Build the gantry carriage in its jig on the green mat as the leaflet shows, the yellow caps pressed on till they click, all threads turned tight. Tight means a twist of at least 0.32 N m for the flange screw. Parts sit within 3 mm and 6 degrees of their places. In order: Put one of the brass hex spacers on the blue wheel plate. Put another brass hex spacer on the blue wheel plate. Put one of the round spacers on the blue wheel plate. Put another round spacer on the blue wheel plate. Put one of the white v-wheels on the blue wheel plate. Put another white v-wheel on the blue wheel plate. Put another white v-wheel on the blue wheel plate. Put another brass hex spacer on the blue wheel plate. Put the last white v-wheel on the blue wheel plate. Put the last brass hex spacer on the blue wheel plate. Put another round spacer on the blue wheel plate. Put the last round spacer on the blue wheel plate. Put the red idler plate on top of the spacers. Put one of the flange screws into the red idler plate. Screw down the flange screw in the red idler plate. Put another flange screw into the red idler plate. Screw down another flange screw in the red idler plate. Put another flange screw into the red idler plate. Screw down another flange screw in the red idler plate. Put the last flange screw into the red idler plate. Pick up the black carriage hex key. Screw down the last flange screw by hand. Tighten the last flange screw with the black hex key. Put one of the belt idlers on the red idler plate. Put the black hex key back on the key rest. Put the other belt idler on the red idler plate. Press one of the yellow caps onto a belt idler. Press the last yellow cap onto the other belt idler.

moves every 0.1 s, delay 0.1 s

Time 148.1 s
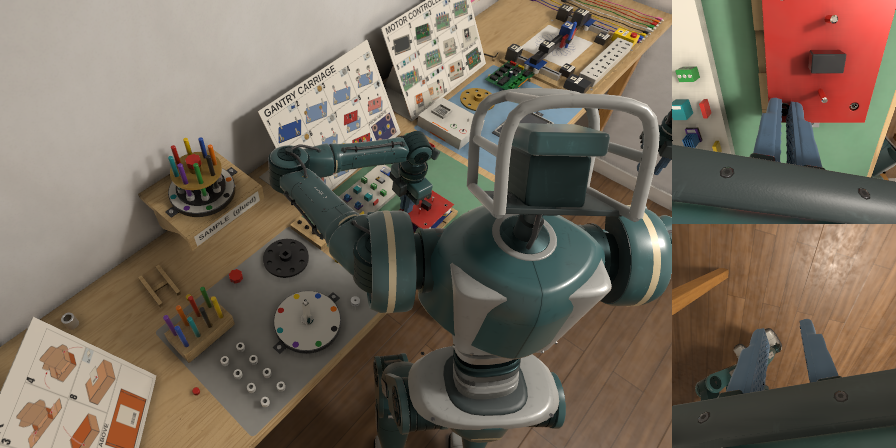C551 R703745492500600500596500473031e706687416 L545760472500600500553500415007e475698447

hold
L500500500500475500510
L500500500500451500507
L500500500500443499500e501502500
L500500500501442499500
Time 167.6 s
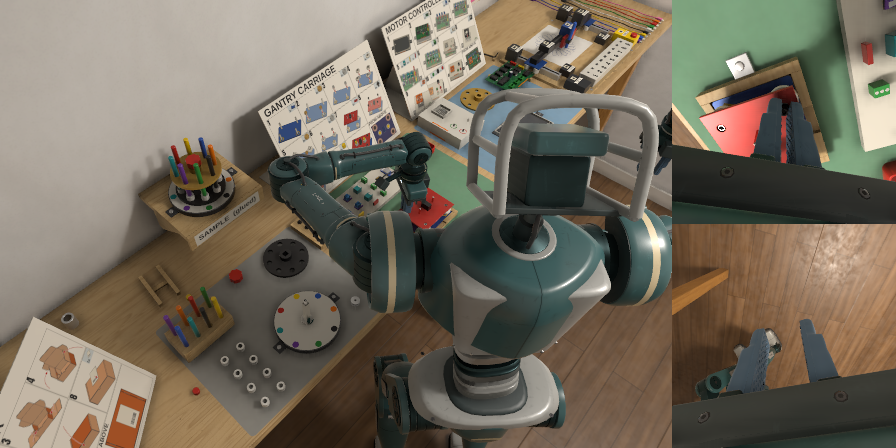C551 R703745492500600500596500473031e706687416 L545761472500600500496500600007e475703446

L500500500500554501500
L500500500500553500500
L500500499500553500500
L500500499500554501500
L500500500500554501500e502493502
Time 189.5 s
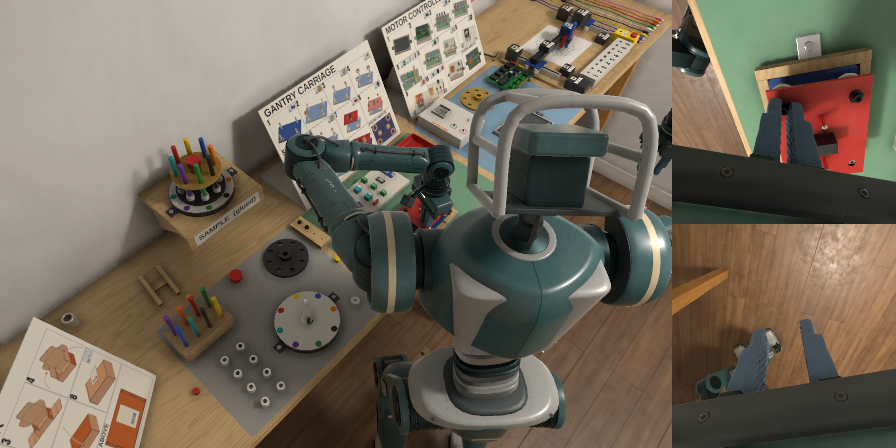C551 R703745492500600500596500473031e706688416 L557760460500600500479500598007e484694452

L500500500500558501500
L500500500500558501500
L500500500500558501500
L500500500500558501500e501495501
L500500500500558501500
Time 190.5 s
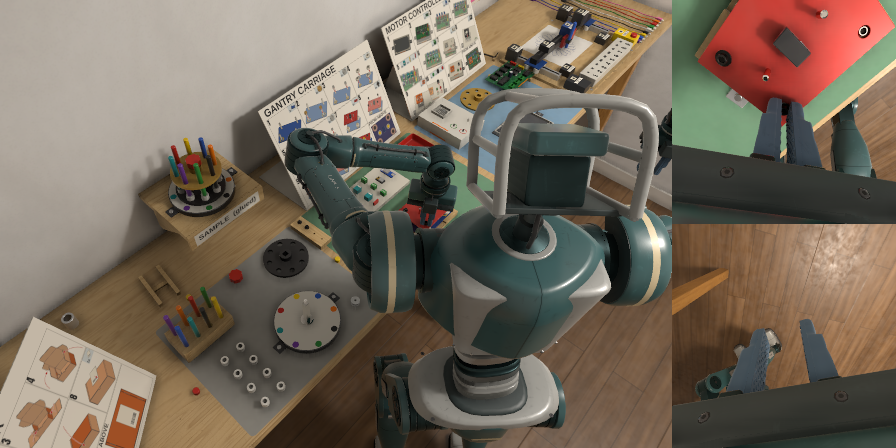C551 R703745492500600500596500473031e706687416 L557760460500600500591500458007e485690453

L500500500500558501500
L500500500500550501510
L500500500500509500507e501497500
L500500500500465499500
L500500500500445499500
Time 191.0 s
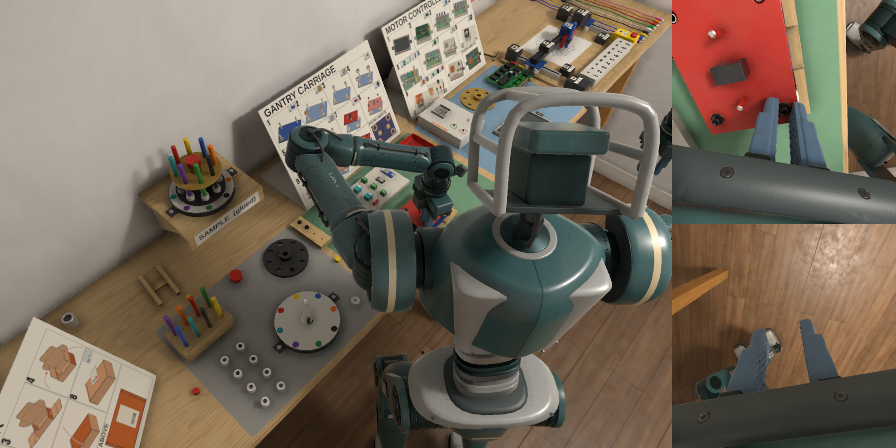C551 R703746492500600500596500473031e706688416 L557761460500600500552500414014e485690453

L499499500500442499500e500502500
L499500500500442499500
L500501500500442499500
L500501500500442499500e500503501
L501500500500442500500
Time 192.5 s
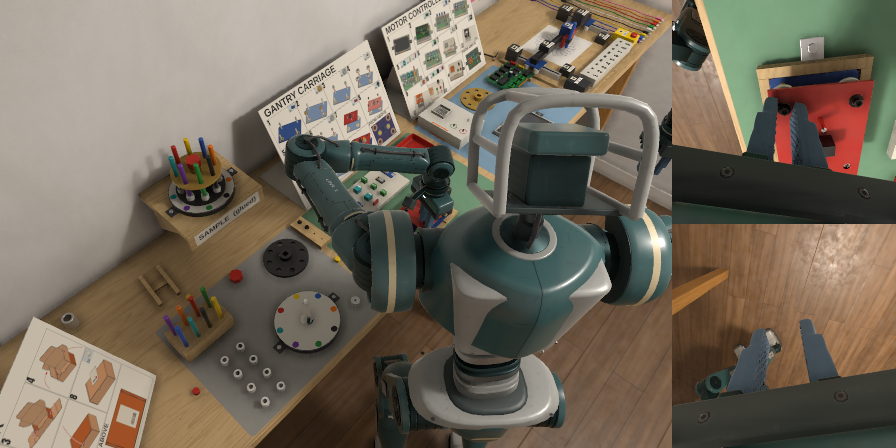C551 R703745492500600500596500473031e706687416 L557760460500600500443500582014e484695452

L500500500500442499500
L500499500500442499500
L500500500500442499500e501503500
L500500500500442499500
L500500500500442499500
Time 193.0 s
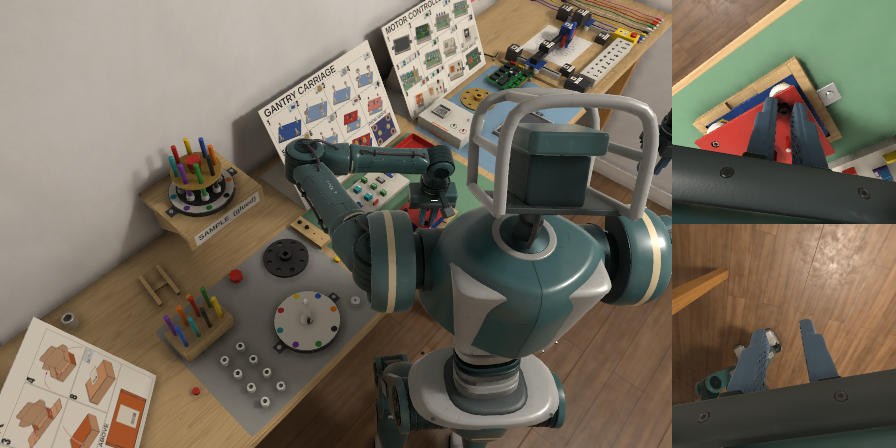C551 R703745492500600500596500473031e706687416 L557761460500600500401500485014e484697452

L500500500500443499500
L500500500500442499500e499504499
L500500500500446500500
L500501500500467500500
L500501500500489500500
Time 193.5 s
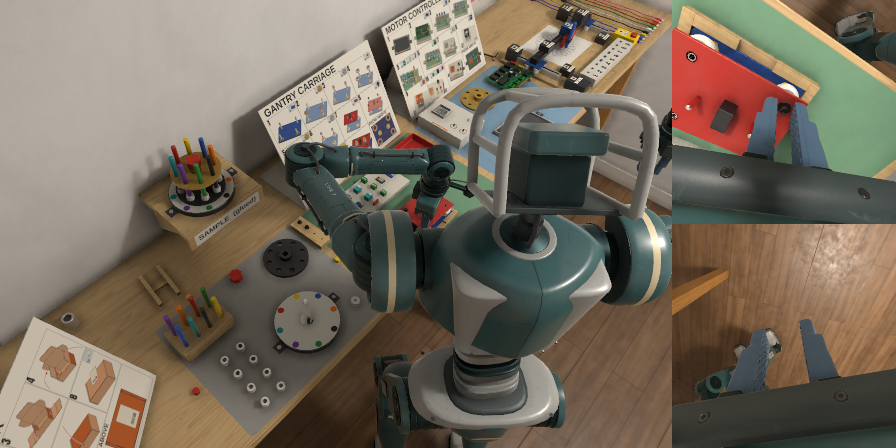C551 R703745492500600500596500473031e706687416 L557761460500600500472500404014e484701452

hold
hold
L500499500500525500486
L500500500500549500500e501493501
L500500500500557501500
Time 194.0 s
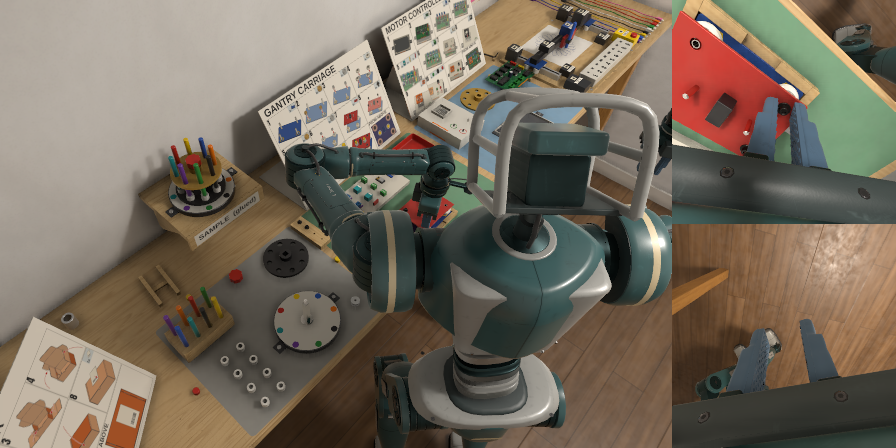C551 R703745492500600500596500473031e706687416 L557760460500600500462500408009e483700452

L500500500500558501500
L500500500500558501500
L500500500500558501500
L500500500499558501500e501494501
L500500500499558501500
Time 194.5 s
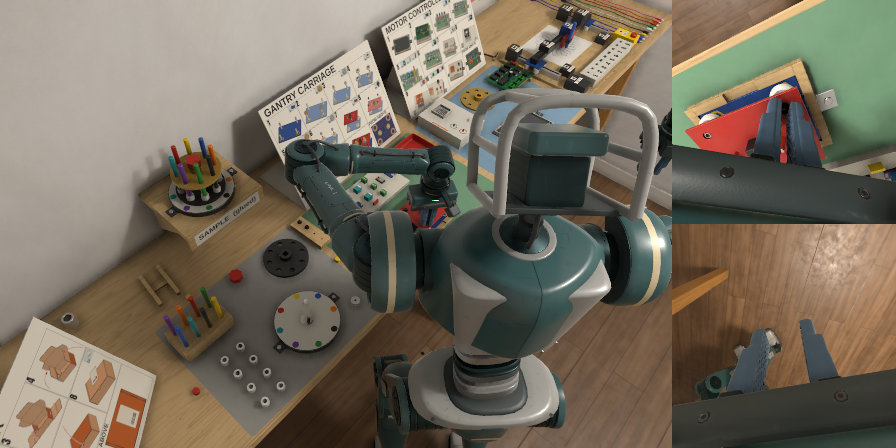C551 R703745492500600500596500473031e706687416 L557760460500600500400500492007e483698452

L500500500500558501500
L500500500500558501500e501494501
L500500500500558501500
L500500500500558501500
L500500500500558501500
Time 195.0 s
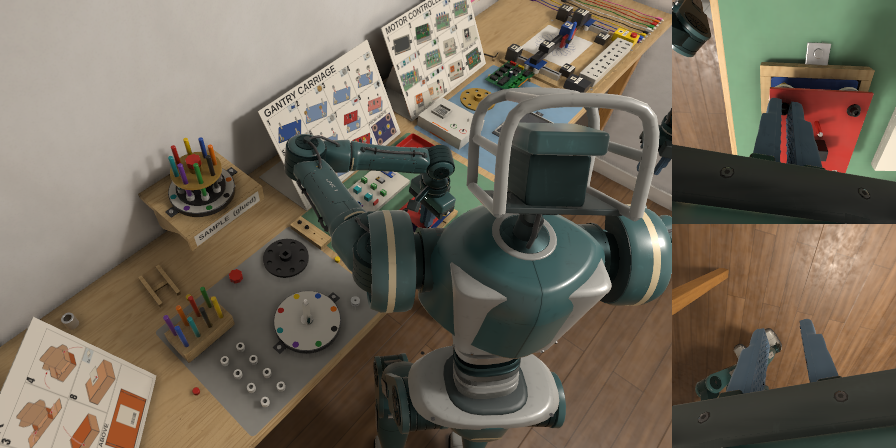C551 R703745492500600500596500473031e706687416 L557760460500600500459500591007e484695452

L500500500500557501500e502495501
L500500500500557501500
L500500500500558501500
L500500500499558501500e501494501
L500500500499558501500
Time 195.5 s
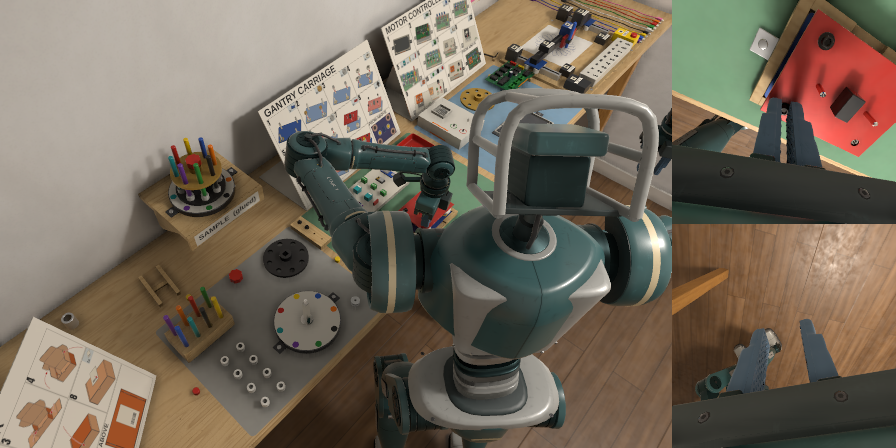C551 R703745492500600500596500473031e706687416 L557761460500600500554500584007e484693453

L500500500500558501500
L500500500500558501500
L500500500500558501500
L500500500500557501500e500496500
L500500500500558501500
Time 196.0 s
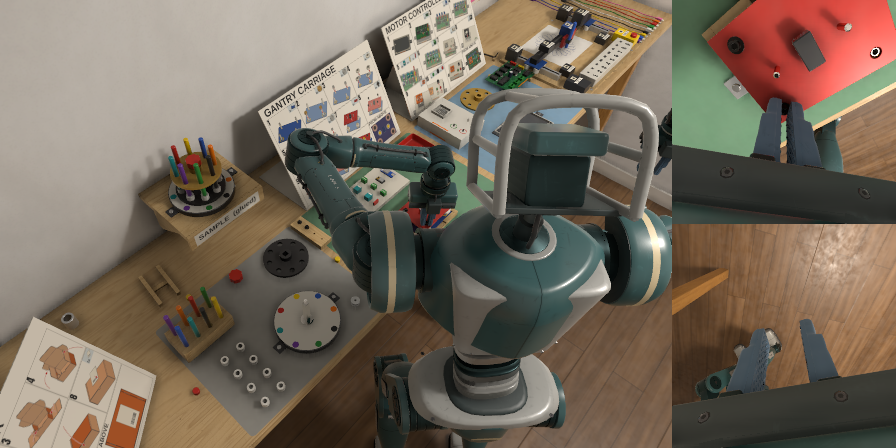C551 R703745492500600500596500473031e706688416 L557761460500600500598500479007e485691453

L500500500499558501500
L500500500499558501500e502495501
L500500500500550500510
L500501500500509500507
L500501500500465500500
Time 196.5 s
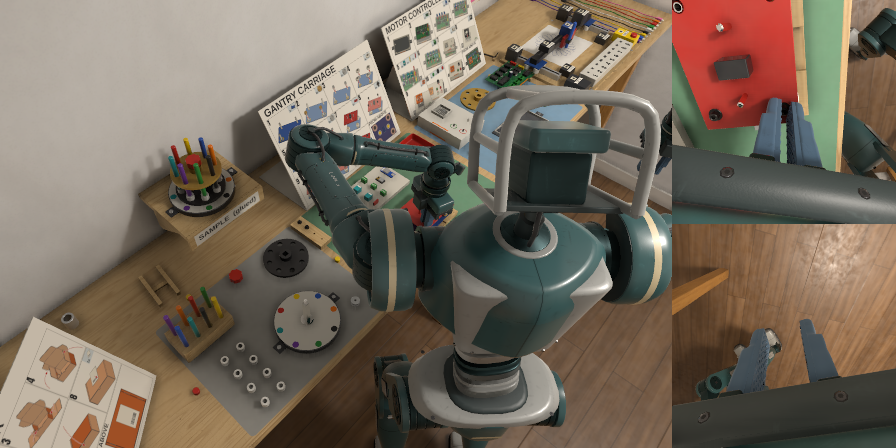C551 R703745492500600500596500473031e706686416 L557761460500600500540500408011e485689453

Re499500500 L500499500500445499500e499501500
Re500503501 L500499500500442499500
L500499500500442499500
L500500500501442499500
L499501499500442500500
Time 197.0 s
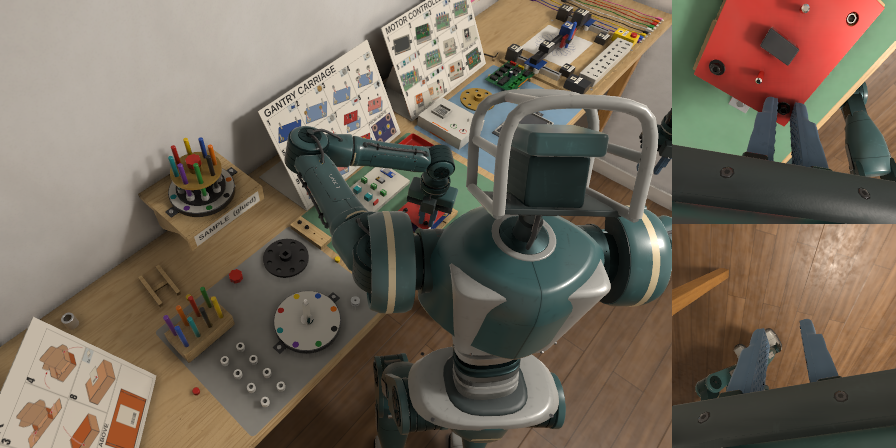C551 R703745492500600500596500473031e706687416 L557761460500600500599500486014e484691453

L500500500500442500500e500501501
L500500501500442499500
L500500500500443499500
L500500500500442499500e501502500
L500500500500442500500
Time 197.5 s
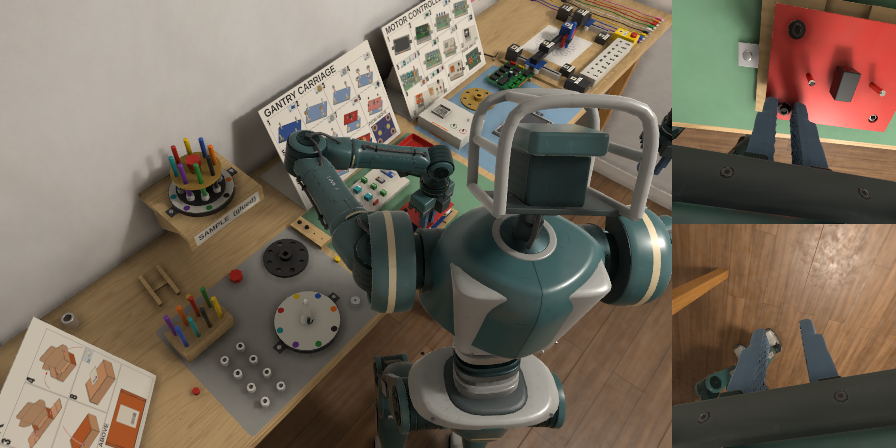C551 R703745492500600500596500473031e706687416 L557761460500600500566500575014e484693453

L500500500500443500500
L500500500501443499500
L500500500501442499500e498503499
Re500500500 L500500499500442499500
L501500500500442499500e500503500
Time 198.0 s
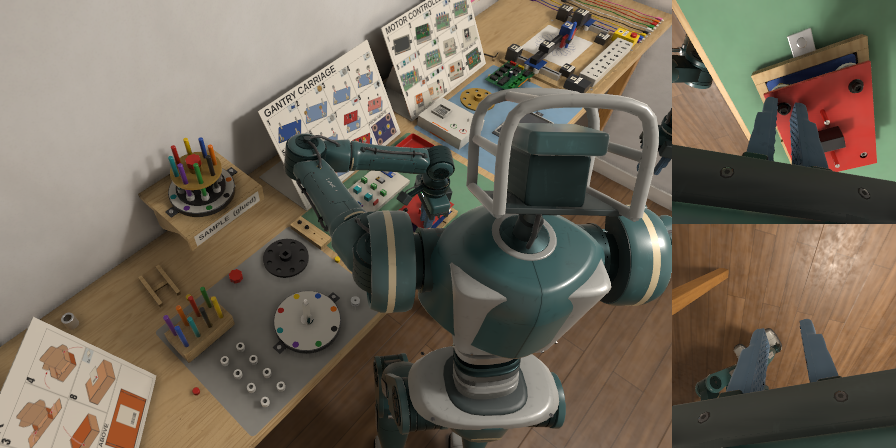C551 R703745492500600500596500473031e706687416 L557760460500600500452500588014e484695452

L500500500500442499500
L500500501500442499500
L500501500500442499500e501503500
L500500500500442499500
L500499500500443499500
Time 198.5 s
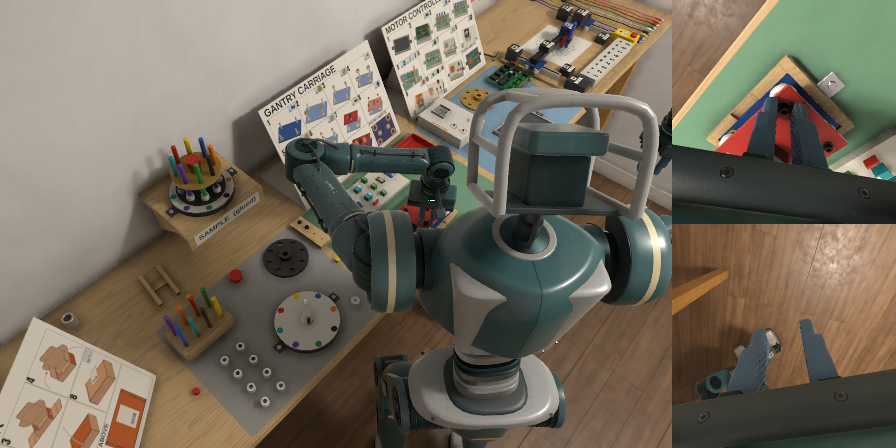C551 R703745492500600500596500473031e706687416 L557761460500600500400500507014e484697452

L500500500500442499500
L500500500500442499500e501503500
L500500500500442499500
L500500500500450499486
L500500500500491500500
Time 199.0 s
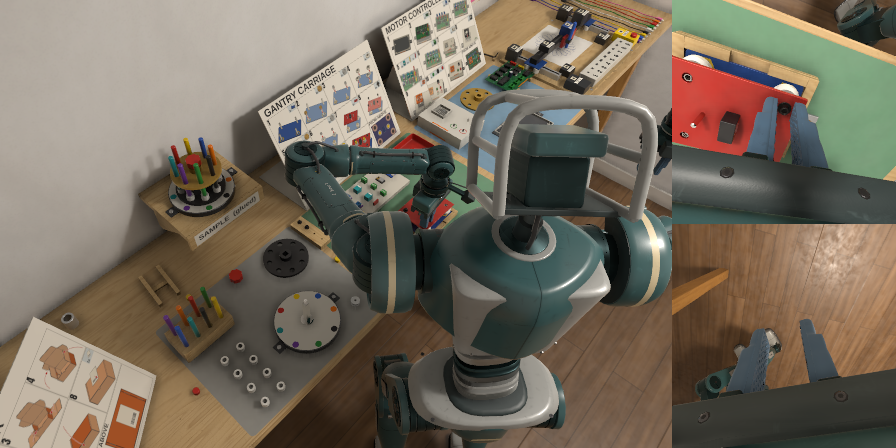C551 R703745492500600500596500473031e706687416 L557761460500600500457500410013e483700452

L500500500500535501500
L500500500500555501500e501493501
L500500500500558501500
L500500500500558501500
L500500500500558501500
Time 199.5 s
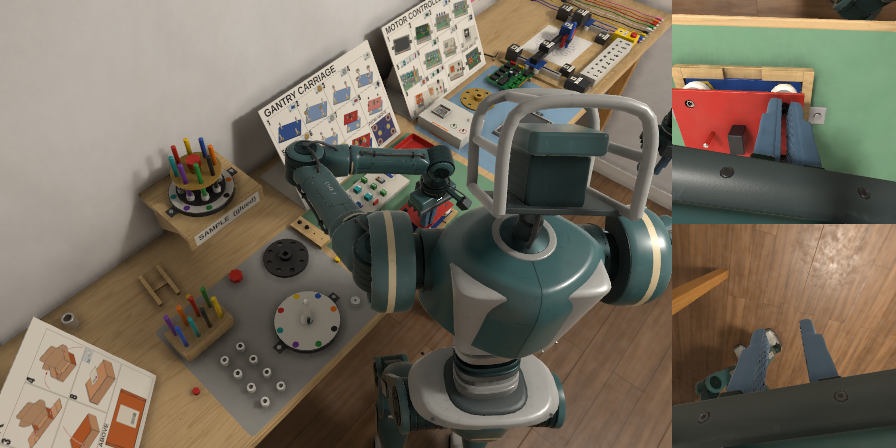C551 R703745492500600500596500473031e706687416 L557761460500600500408500460007e483698452

L500500500500558501500e501493501
L500500500500558501500
L500500500500558501500
L500500500500558501500
L500500500500558501500e502494501
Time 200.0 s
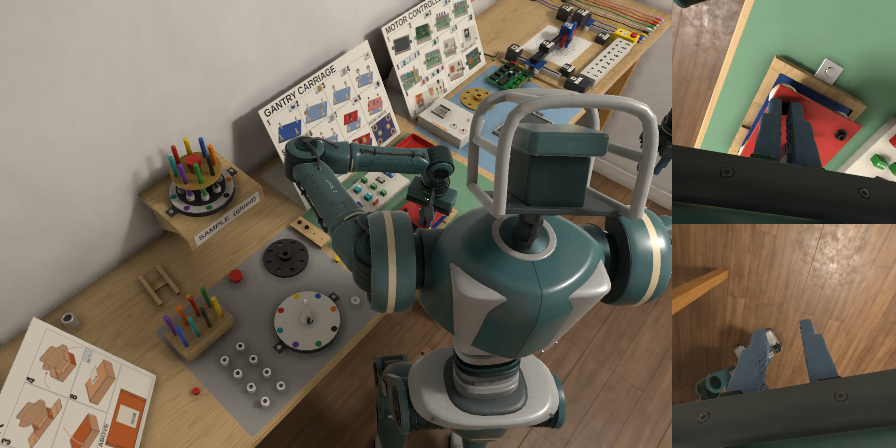C551 R703745492500600500596500473031e706687416 L557761460501600500423500564007e483696452

L500500500500558501500
L500500500500558501500
L500500500500557501500
L500500500500558501500e502494501
L500501500500558501500
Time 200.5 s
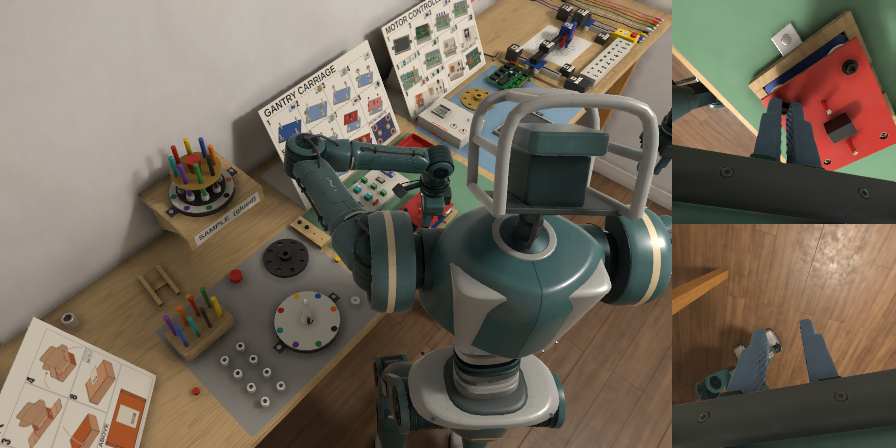C551 R703745492500600500596500473031e706687416 L557761460501600500512500599007e484694452

L500501500500558501500
L500501500500558501500
L500501499500558501500
L500500499500558501500
L500501499500558501500e502495502
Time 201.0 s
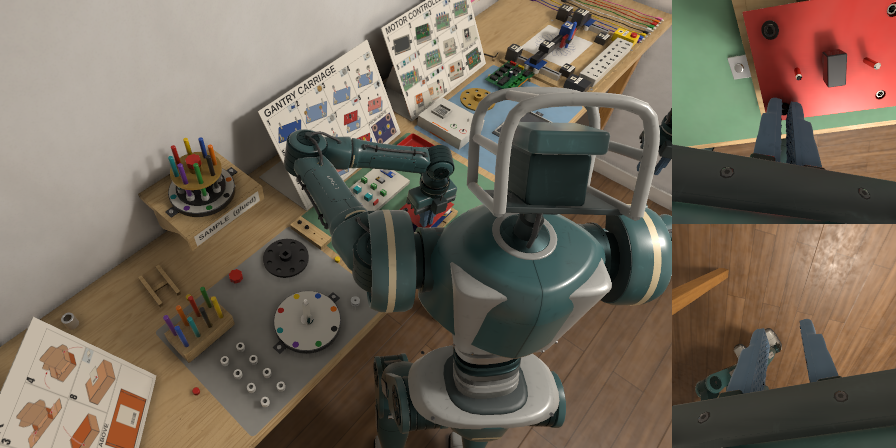C551 R703745492500600500596500473031e706687416 L557761460500600500594500534007e484692453

L500501500500558501500
L500501500500558501500
L500500500500557501500
L500500500500557501500
L500501500500554501500
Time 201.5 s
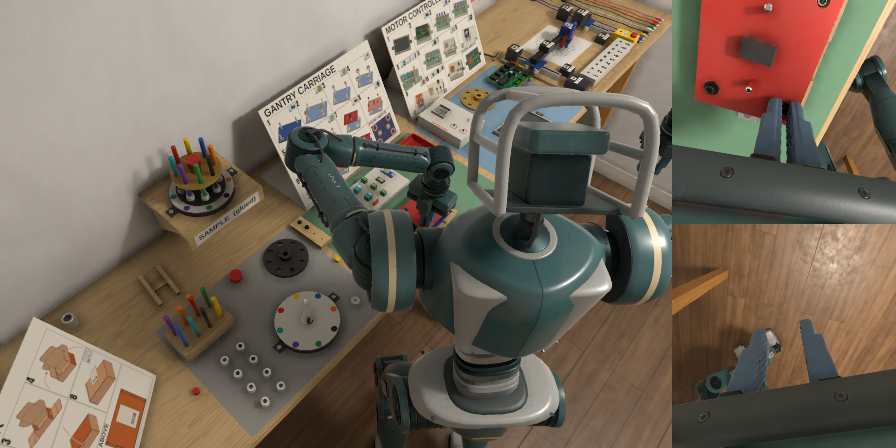C551 R703745492500600500596500473031e706686416 L557761460500600500564500423007e485690453

L500500500500534501500
hold
hold
L500500500500500500500
hold
L500500500500496500510e500497500
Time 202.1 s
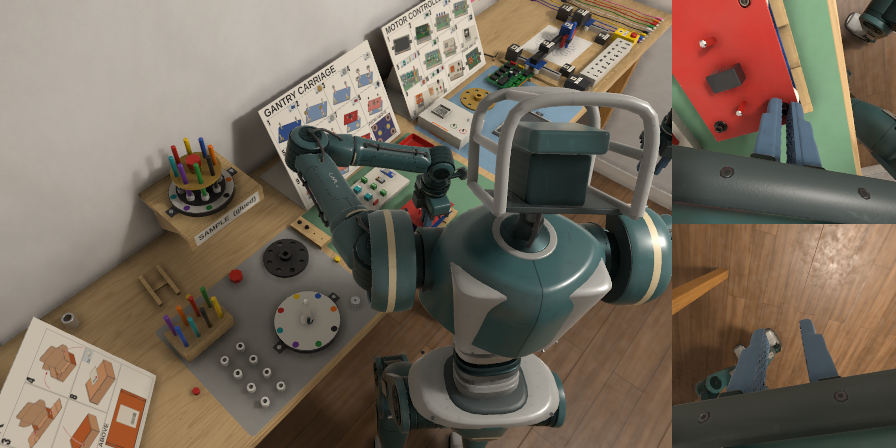C551 R703745492500600500596500473031e706686416 L557761460500600500528500404007e485690453

L500500500500477500507e499499500
L500500500500458499500
L500500500500449499500e500500500
L500501500500448499500
L500500500500448499500
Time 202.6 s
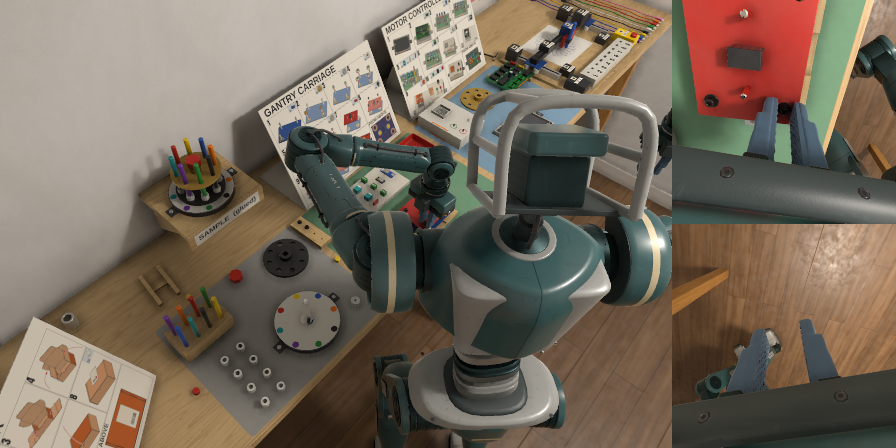C551 R703745492500600500596500473031e706687416 L557761460500600500580500440014e485690453

L499500500500447500500
L500500500500447500500e500502501
L501500500500448499500
L500500500500448499500
L500500500500447499500e501502500
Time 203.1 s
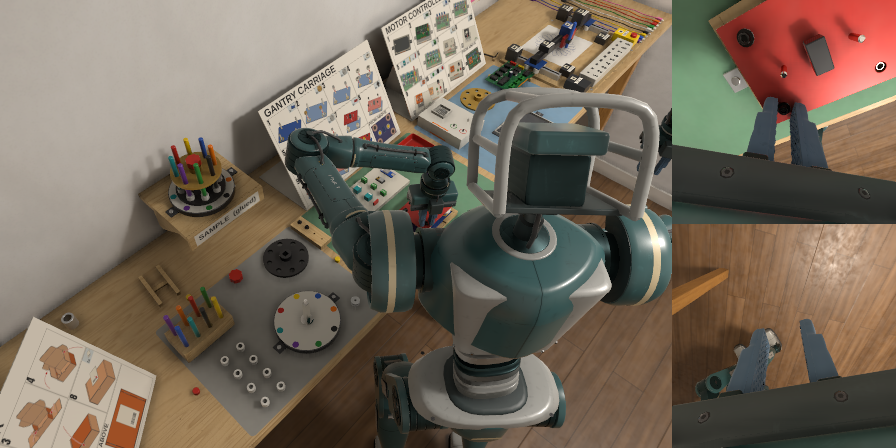C551 R703745492500600500596500473031e706687416 L557761460500600500597500525014e485691453

L500500500501447500500
L500500500500448500500
L500500500500448499500
L500500500500447499500e500500500
L500500500500447499500
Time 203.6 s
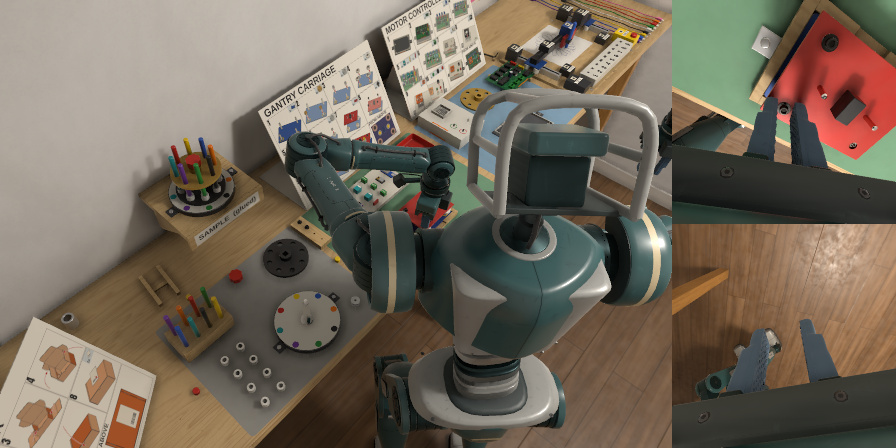C551 R703745492500600500596500473031e706687416 L557761460500600500530500595014e484694453

L500500500500447500500
L500500500500448500500
L500500500500448499500
L500500500500447499500e499504499
L500500500500455499486
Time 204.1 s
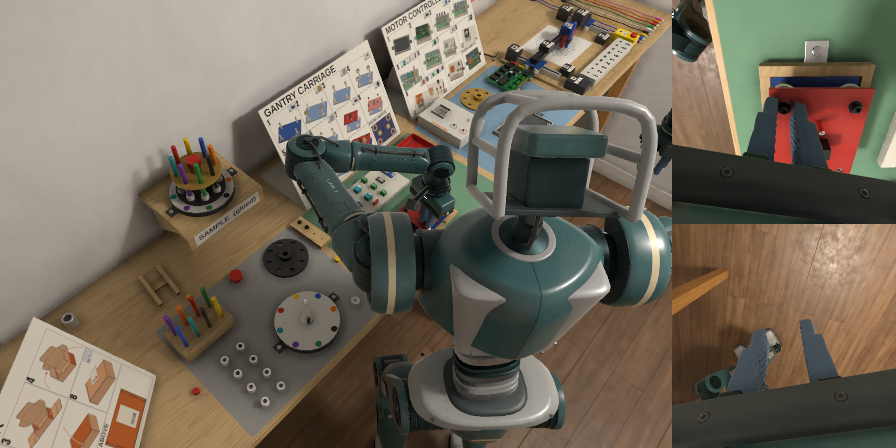C551 R703745492500600500596500473031e706687416 L557761460500600500428500569014e484696452

L500500500500492500500
L500501500500532501500
L500500500500550501500e501495501
L500500500500553500500
L500500500500552501500
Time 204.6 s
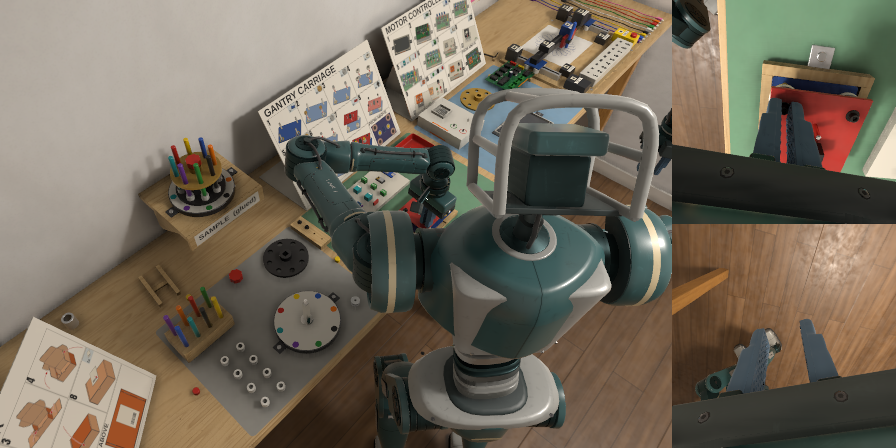C551 R703745492500600500596500473031e706687416 L557761460500600500449500586007e484695452

L500500500500552501500e501494501
L500500500500553501500
L500500500500553501500
L500500500500553501500
L500500500500552501500e502494501
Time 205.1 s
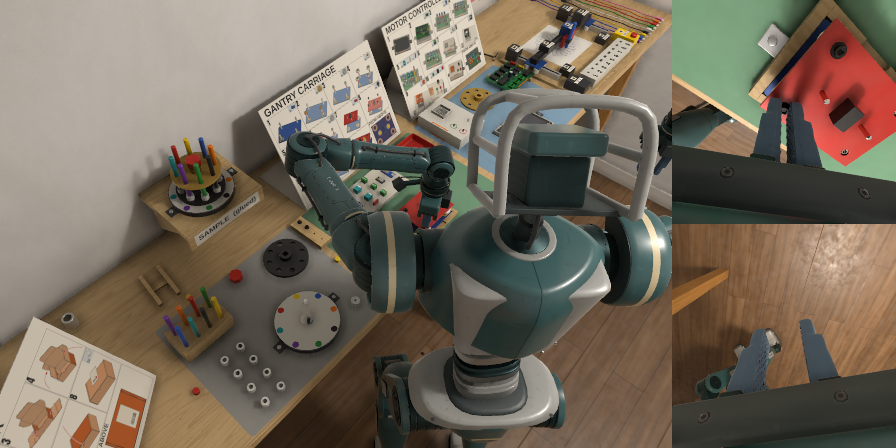C551 R703745492500600500596500473031e706687416 L557761460500600500545500589007e484693453

L500500500500552501500
L500500500499553501500
L500500500499553501500
L500500500500552500500
L500500500500552500500e501494500
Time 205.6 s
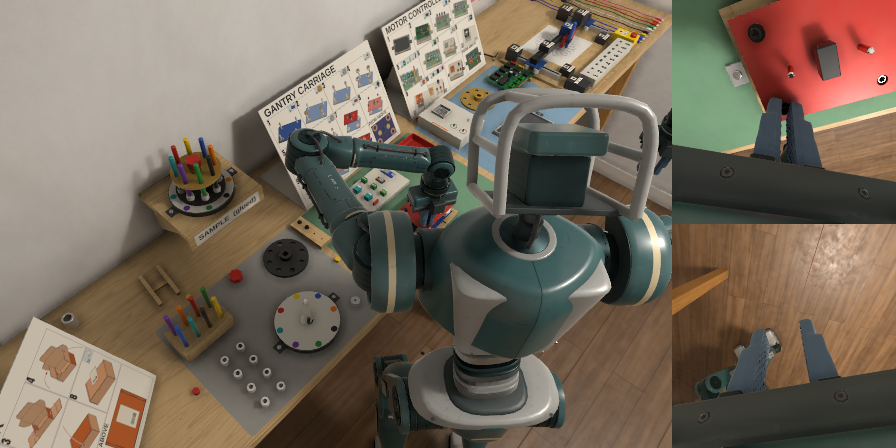C551 R703745492500600500596500473031e706687416 L557761460500600500598501519007e485691453

L500500500500553501500
L500500500500553501500
L500500500500552501500
L500500500500552501500
L500500500500549501500
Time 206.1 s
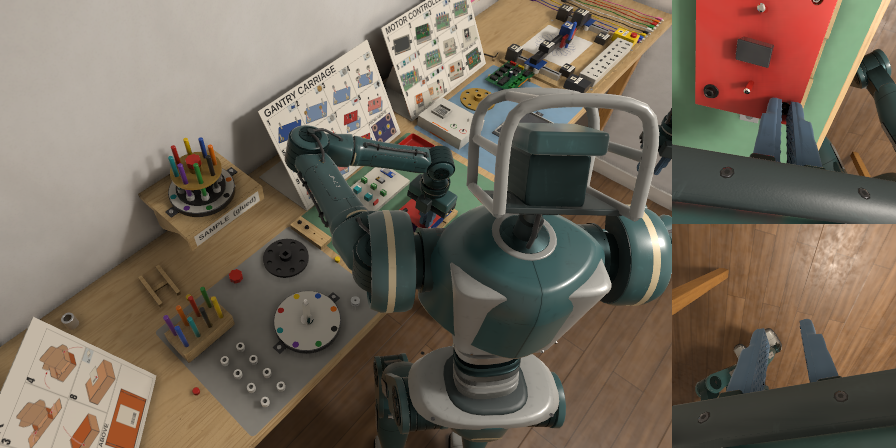C551 R703745492500600500596500473031e706687416 L557761460500600500569500428007e485690453

L500500500499531500500
L500500500499511500500
hold
hold
L500500500500500500510
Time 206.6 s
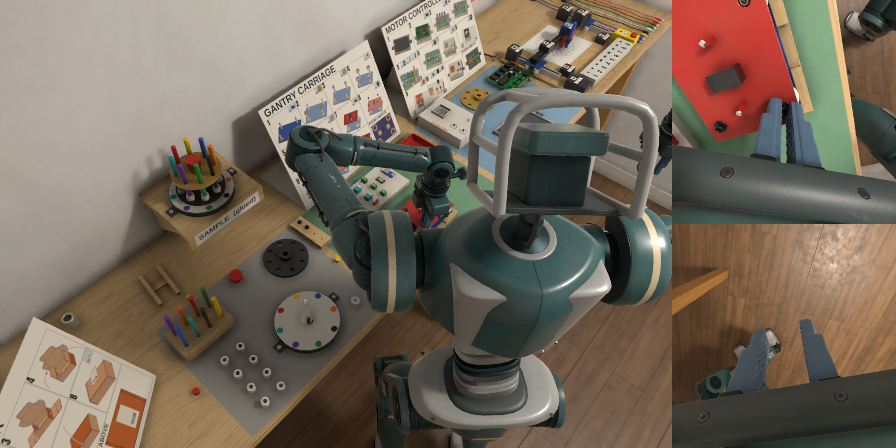C551 R703745492500600500596500473031e706687416 L557761460500600500528500404007e485689453

L500500500500500500508
hold
hold
L500493500
L500479500500499500500
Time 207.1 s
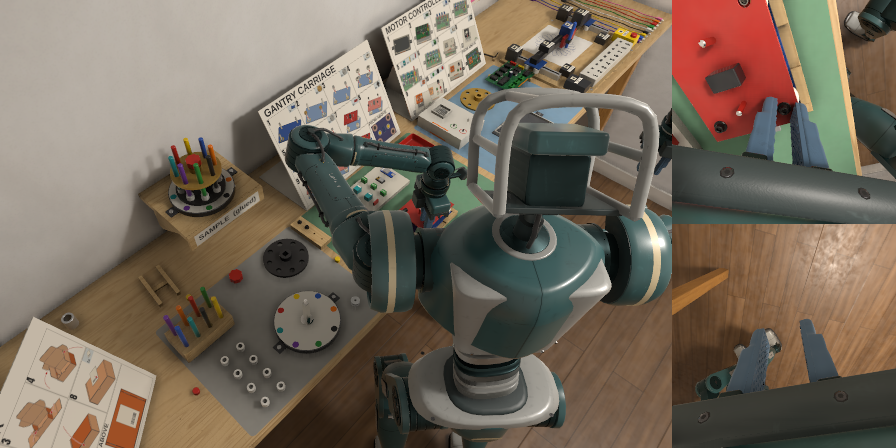C551 R703745492500600500596500473031e706687416 L557761460500600500528500404015e485689453

L488475501501490500500e486483492
L467483501500477500503e468486481
L451492501500468499500
L445497502500465500500
L443500501500465500500
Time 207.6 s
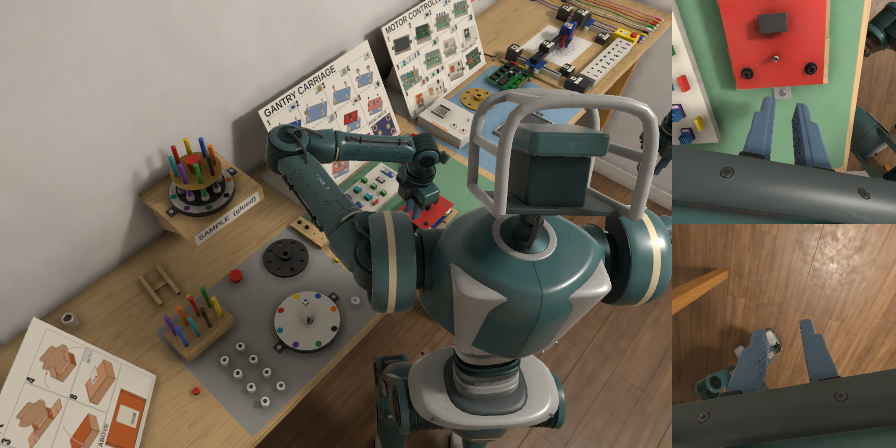C551 R703745492500600500596500473031e706687416 L545752461500600500556500417018e473684445

L443500501500465500500
L443500502500465500500
L444500502500465500500e472501456
L444500502500465501500
L443500502500466501500
